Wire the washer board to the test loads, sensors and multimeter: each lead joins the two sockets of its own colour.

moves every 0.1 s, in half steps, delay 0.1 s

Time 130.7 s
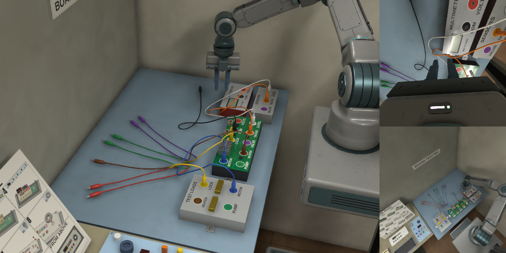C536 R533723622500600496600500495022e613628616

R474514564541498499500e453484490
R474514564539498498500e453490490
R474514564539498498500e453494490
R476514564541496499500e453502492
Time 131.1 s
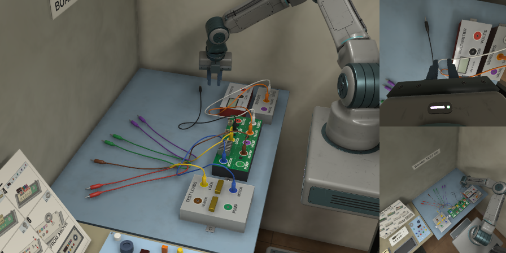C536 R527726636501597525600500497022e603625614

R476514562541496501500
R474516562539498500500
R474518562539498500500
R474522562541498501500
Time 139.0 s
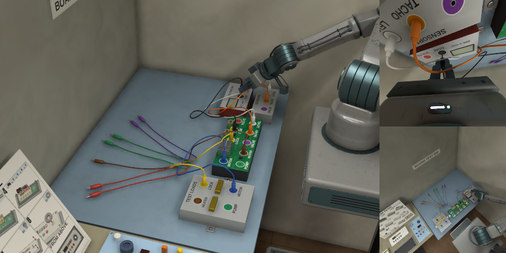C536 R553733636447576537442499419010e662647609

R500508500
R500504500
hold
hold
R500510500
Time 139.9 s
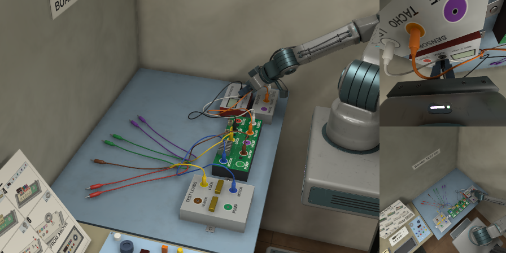C536 R553736636446575538442499419010e663651609

hold
hold
R500508500
R500500500
R500498500
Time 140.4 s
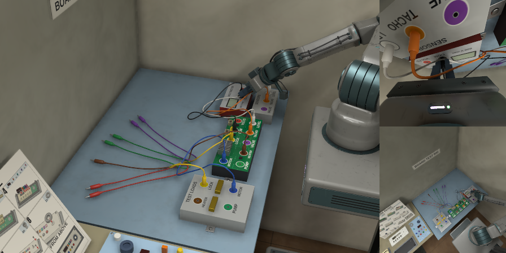C536 R553737636446575538442499419010e663653609

hold
hold
R500498500500500500512
hold
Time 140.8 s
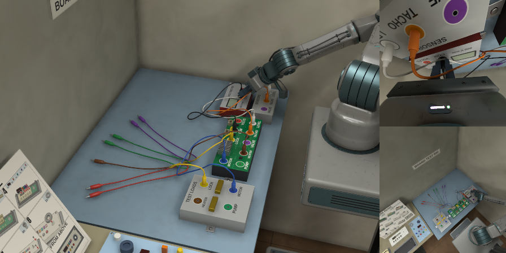C536 R553737636447576537442499419010e662651610

hold
hold
R502482498
R505454495
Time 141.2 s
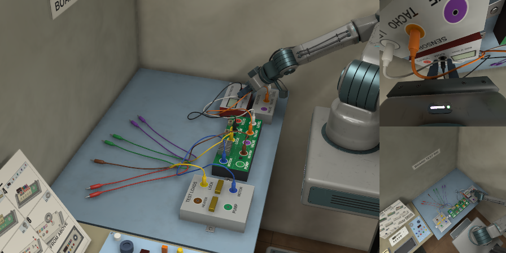C536 R553736636447576537442499419022e662651610

R506434491497494495500
R503426488492484488500e457350480
R489436485491476484500e421330476
R477454485491476484500e397352477
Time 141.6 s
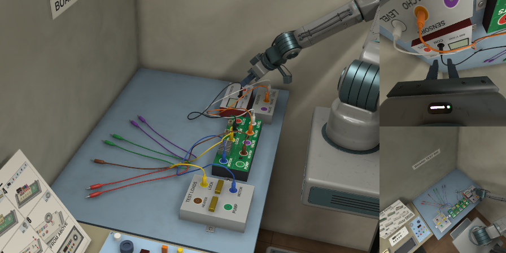C536 R554722634449580530448499415022e659632607

R468470489491476484500e401396482
R459482489492474482500e421450497
R452492485492470480500e449502515
R451500483493468478500
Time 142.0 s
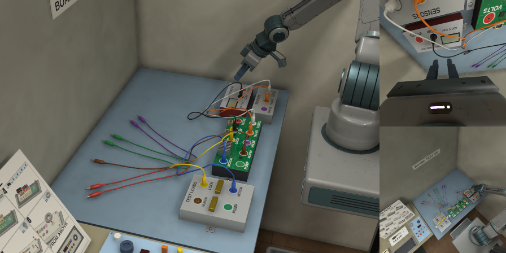C536 R547717632456588517465500406022e640609604

R451506483493468478500
R451506483495468478500
R452506483497468479500
R454506484498468479500
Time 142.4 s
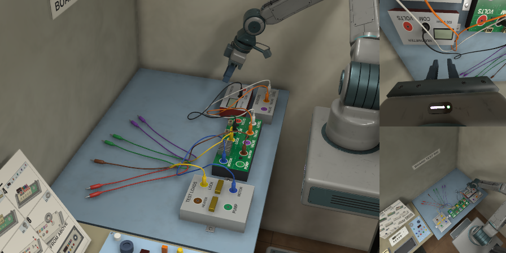C536 R536718628468595503488499401022e630617610

R454508486501466478500
R454510488501466478500e429528515
R456508488502468480500e428528511
R457508489504468480500e427522504
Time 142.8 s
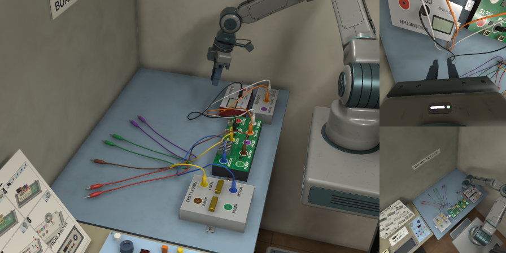C536 R526719625484599497513499401022e616622614

R456508486506468481500
R456510486506468481500
R457508489506466483500
R457508489508466483500
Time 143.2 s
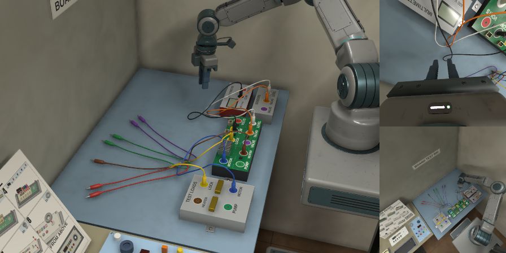C536 R517721623499600499537499407022e599627614

R457508489510466484500
R456508488512466484500
R457508489511466486500e436518482
R457508489511466486500e441518479
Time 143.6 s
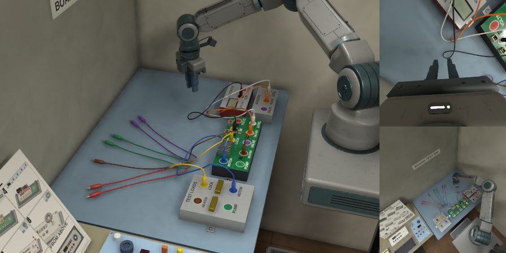C536 R507723620510599507559499419022e584629610

R459508489513466487500e442512475
R457508489515466489500e444510473
R459506489515466489500e448510474
R460508487514466491500
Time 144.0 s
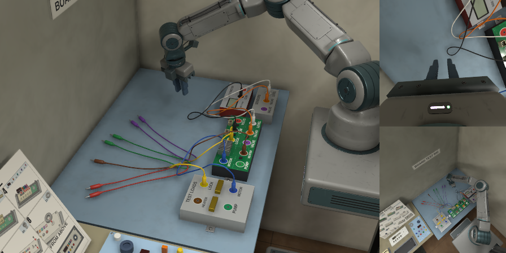C536 R498725618516597519578500437022e571633605

R460508487514466491500
R460508487514466493500
R459506489516464493500
R462506487515464495500
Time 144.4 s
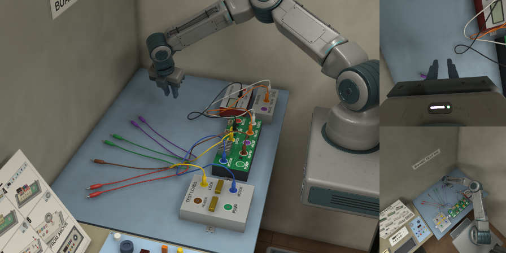C536 R490726615515593533591500459022e561635599

R462506487515466495500e472506477
R462506487517466498500e476506480
R462508487517464498500e478504481
R462506487516464500500e480498481
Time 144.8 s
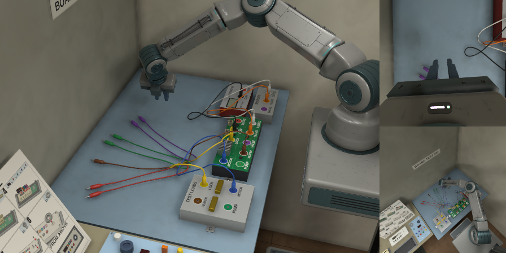C536 R481728613508588547599500484022e555636594

R462508487516466500500e482500482
R464508488516466500500e485500484
R464508486514464501500e488502489
R464506488514464503500
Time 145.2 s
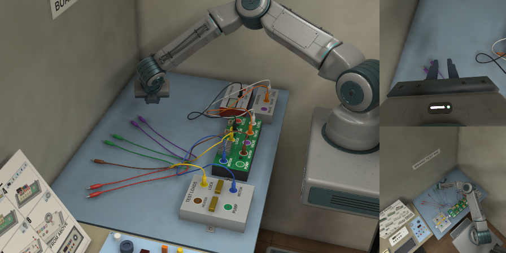C536 R473729610494581558599499510022e551636590

R464506488515464505500
R466508486515464505500
R468512487515464505500
R470514489513464505500e498508502
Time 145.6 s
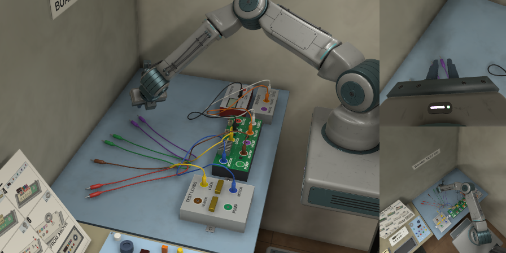C536 R466731607476574562593500537022e549635588

R470516489513464507500e501514506
R474524490512464509500e502516509
R475530490510466508500e500522508
R485536493507478506500e498530508
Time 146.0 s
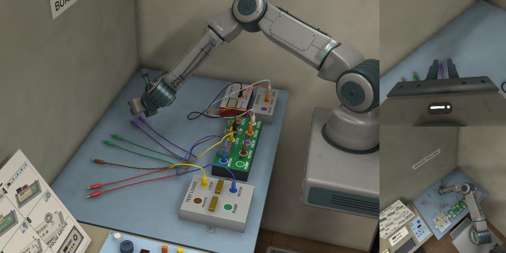C536 R460736605456567560580500560022e549638589

R494542499503490503500
R498526502502496502500
R500510500
hold
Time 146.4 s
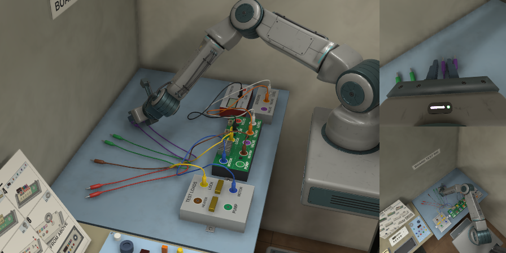C536 R458742605449564558575500566022e548643590

hold
R500514500
R502528500500498500500
R502530498
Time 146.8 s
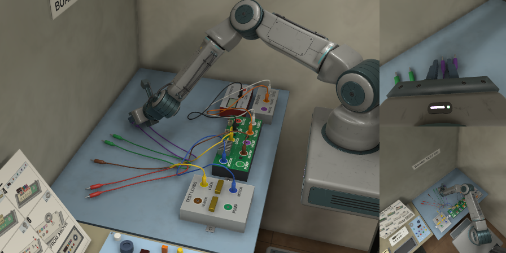C536 R458744604449564558575500566022e548644590

R500520498
R500508498
R500504500
hold
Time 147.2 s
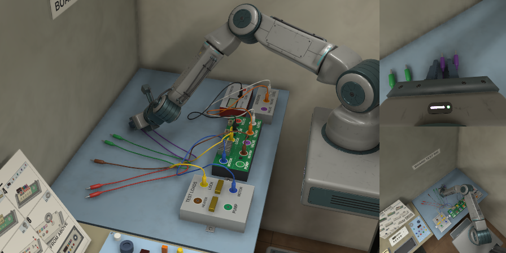C536 R458748604449564557574500567022e547647590

R500502500500500500478
hold
hold
hold
hold
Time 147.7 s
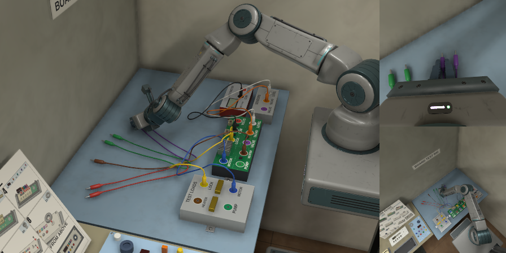C536 R459748604449564557574500567011e547647590

hold
R498472498495506497500
R501444496490512492500e507456497
R512430490484518488500
R530438484481524485500
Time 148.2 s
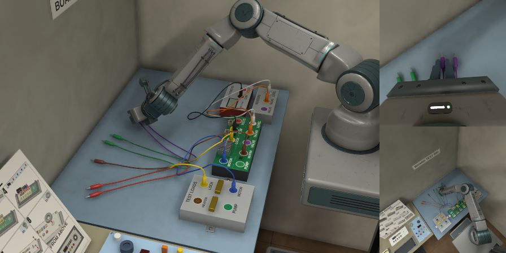C536 R459740604455569557578500562011e548643589

R542452477477526485500
R552464470475528484500
R557474472474528486500e524470511
R559480472474528486500e527478516
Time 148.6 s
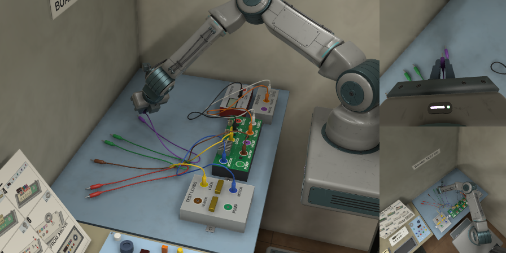C536 R468731598473582551589501546011e551631589

R559484472474528488500e529482519
R559486472474526490500
R559484474473526492500
R561484475471528492500
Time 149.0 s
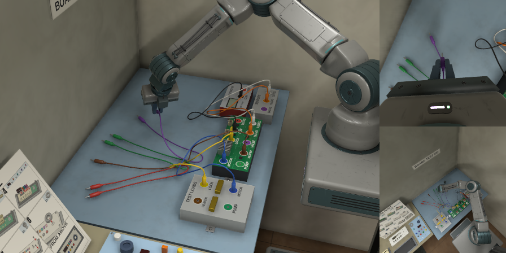C536 R481727592489592538596501527011e557627592

R561486477471528494500e543492530
R561486477472528496500
R561486477472528498500
R561484477472526498500
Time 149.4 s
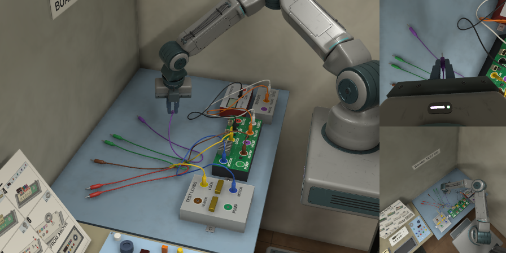C536 R494724587498598519600501507011e566623598

R560486478469526499500e564496535
R562486479471528502500e570498536
R564486479471528502500
R562486479472526504500
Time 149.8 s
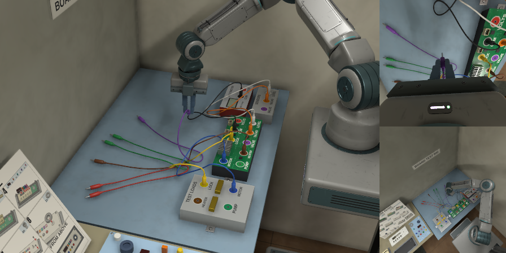C536 R507721582499600498599500486011e580621605

R564488479472526506500
R566488480472526506500
R566486480472526508500e599508524
R566488480473526510500e606514521
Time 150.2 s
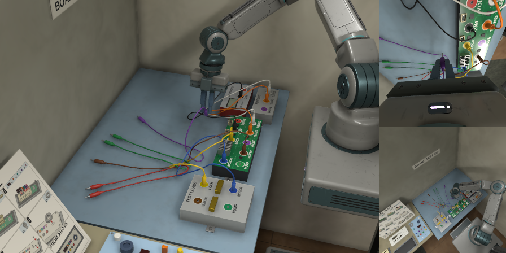C536 R521718578493597479594500467011e598620610

R566488480473528510500
R566488480475528513500
R568492478475526513500
R570494479476526515500
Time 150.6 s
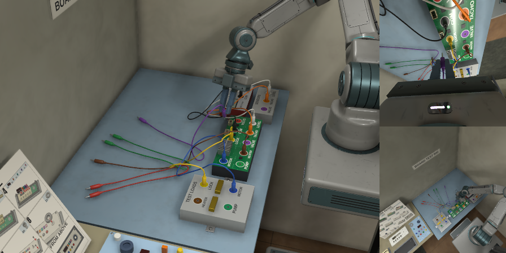C536 R535715573478591464585500448011e621622613

R570504481476526517500
R566516480478526518500e620546484
R551540485482522515500e590558489
R533560491487516512500e558560498
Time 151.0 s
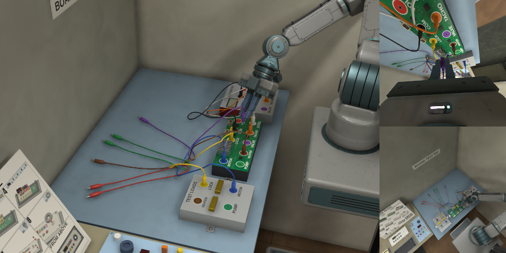C536 R549717569459580455574500432011e647628611

R515562495492508507500
R506552499
R502530500
R500510500
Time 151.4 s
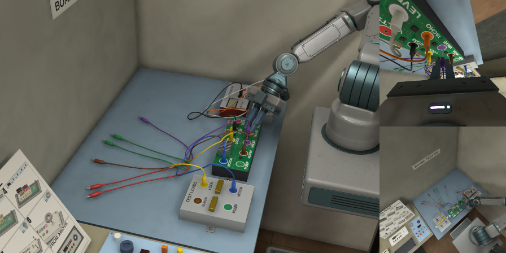C536 R552729568453576454570500429011e653639612

hold
hold
hold
hold
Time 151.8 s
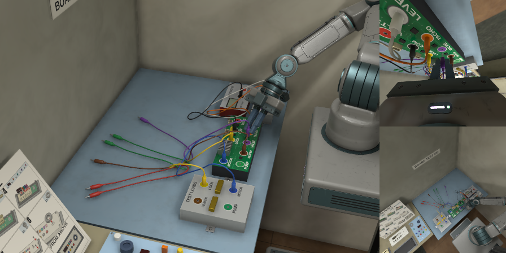C536 R552729568454576454570500429011e652639612

hold
hold
R500506500
R498512498
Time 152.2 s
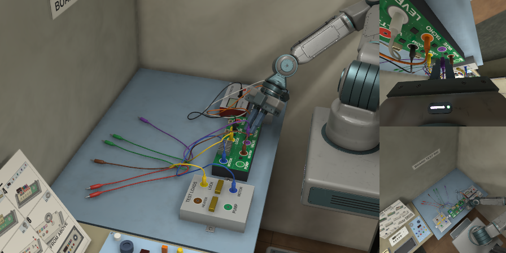C536 R552729568454576454570500429011e652639612

R498514498
R500510500
R500510500
R500510500
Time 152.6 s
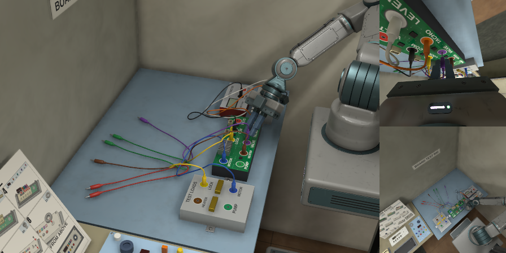C536 R552732568454576454570500429011e651640613

hold
hold
hold
hold
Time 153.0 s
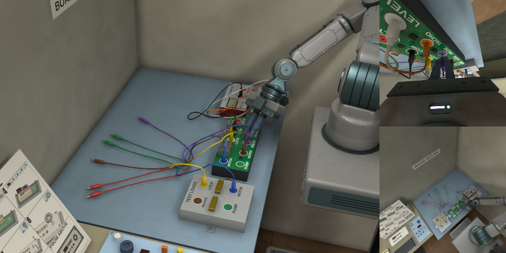C536 R552733568454576454570500429011e651640613

R500510500
R500520500
R500526500
R500526500
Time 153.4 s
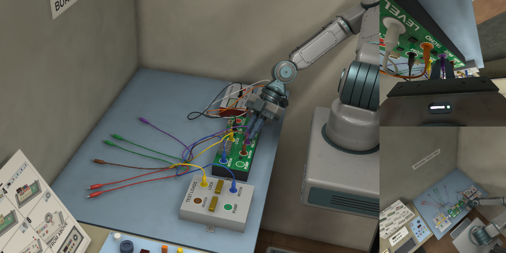C536 R552735568454576454570500429011e650641614

R500520500
R500518500
hold
hold
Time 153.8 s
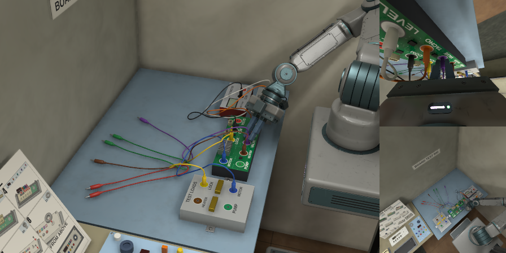C536 R552736568452575453570500429011e651644614

R500508500
R500498500
hold
hold
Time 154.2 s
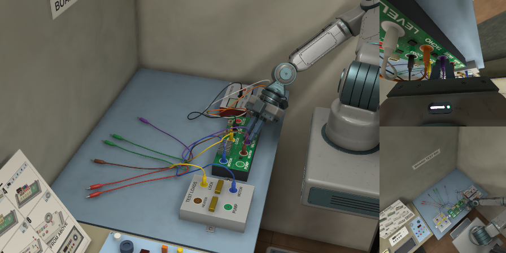C536 R552736567453576454570500429011e650643614

hold
hold
R500496500500500500511
hold
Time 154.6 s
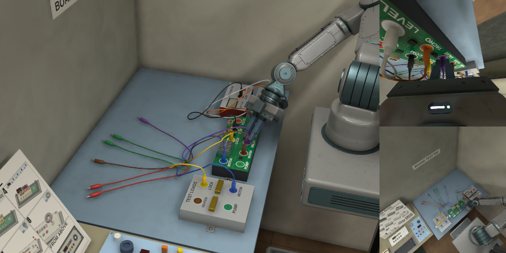C536 R552736567454576454570500429011e649642614

R502498500
hold
R503484503
R508456510e536486483
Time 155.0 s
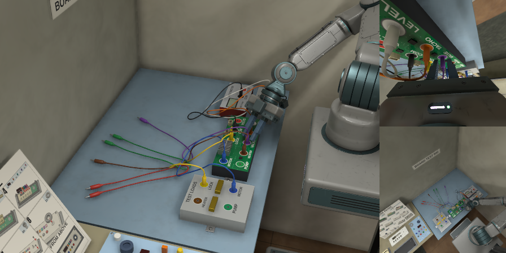C536 R552735568454576454570500429022e649641614

R503438515504496499500e531472482
R485436519515486499500
R465450519522478501500
R449470515529476500500
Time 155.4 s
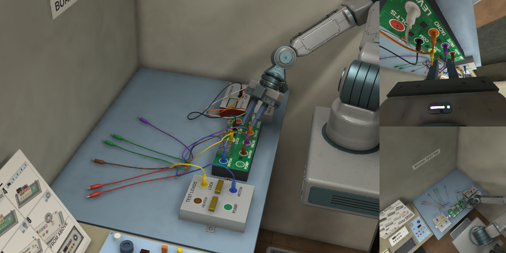C536 R551723571457579457575504434022e653635611

R442488512531474501500
R437496509531474501500
R438500511531476499500e401460503
R441502509531478499500
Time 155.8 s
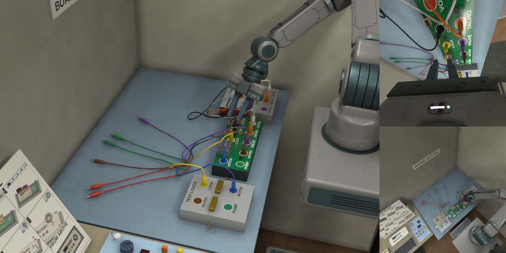C536 R539721574464588468586517452022e635624613

R441504509533478499500
R439504509533478501500
R439504509533480501500
R439506509533480499500e409476476
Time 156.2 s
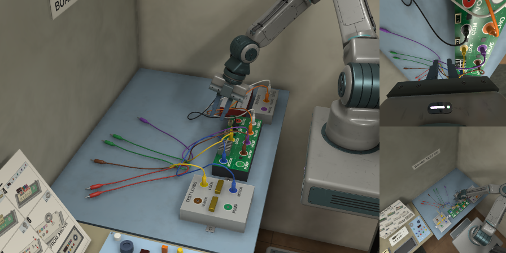C536 R526721576469594484592526472022e613615610

R439506507535480500500e411484474
R437506507535480500500e415490475
R439506509535480500500
R439506509533480499500
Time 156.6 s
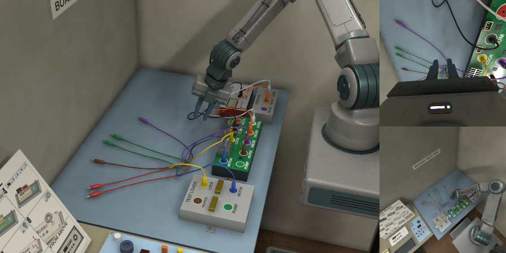C536 R512723578470595504595530493022e594611605

R437506507533480501500
R437508507533480501500
R437508507534478501500e432518475
R435508506534478501500e436522476
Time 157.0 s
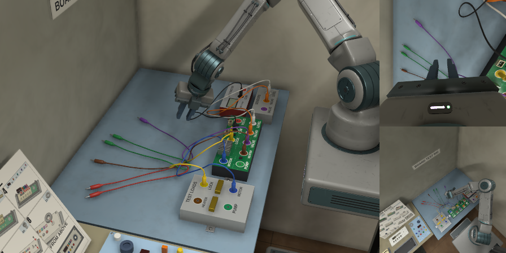C536 R499725579468592522594529515022e578612599

R435508506533478501500e437522472
R433508508533478501500e439522470
R433508508531476501500e445524471
R433508508530476503500e449526472
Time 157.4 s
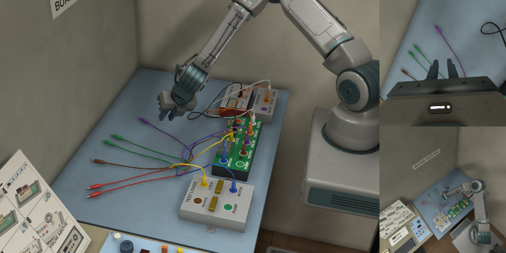C536 R485726581463585538590523538022e564617593

R433510506530474503500e451528473
R431510505528472502500e456528476
R429510507526470502500e462530479
R428510509524470503500
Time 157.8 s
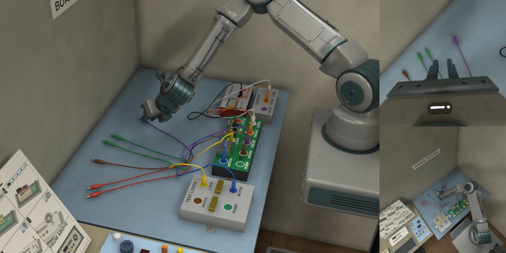C536 R470728582453575546580514559022e554623587

R427512506522468503500
R425514506520466502500
R429524507518466502500e479544495
R435536508514466503500
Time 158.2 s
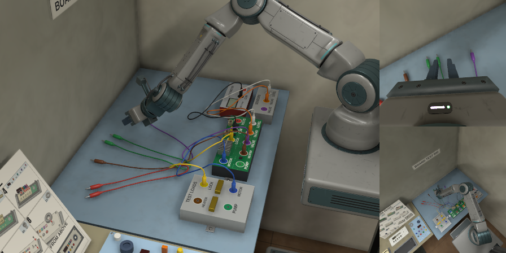C536 R454731584441567545563503578022e547629583

R454546506508472502500
R477548501503484503500
R496538499500494502500
R502518500
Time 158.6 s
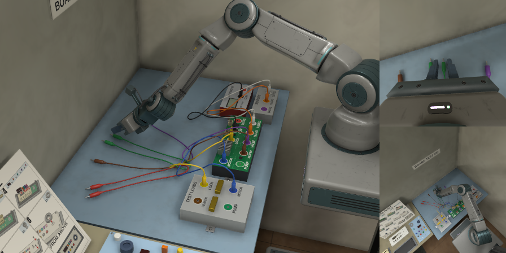C536 R445741585433564538549500587022e543640583

hold
hold
hold
R500518502
R500532500500498500500
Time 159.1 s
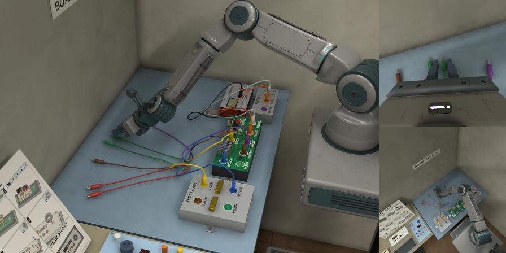C536 R446742585433564537549500587022e543642584

R500532500
R500518500
R500508500
R500502500
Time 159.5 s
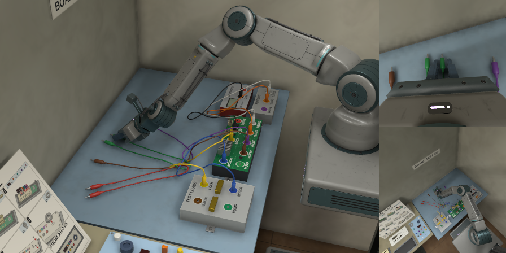C536 R446748585433564537548500588022e542647584

hold
R500502500500500500478
hold
hold
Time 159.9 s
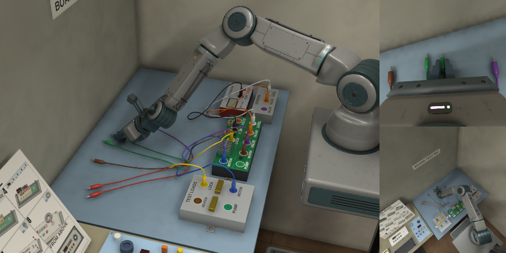C536 R446748585433564537548500588011e542647584

hold
hold
R498502498
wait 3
R498474498497502495500e503474497
R503444495494504489500e506438489
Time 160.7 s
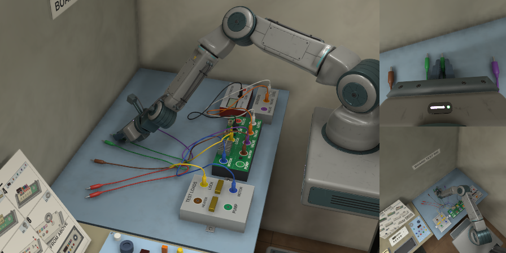C536 R446748585433564537548500587010e542647584

R525426487488508481500
R549430474483512474500
R567446464482514469500
R579462458480516469500e524428485
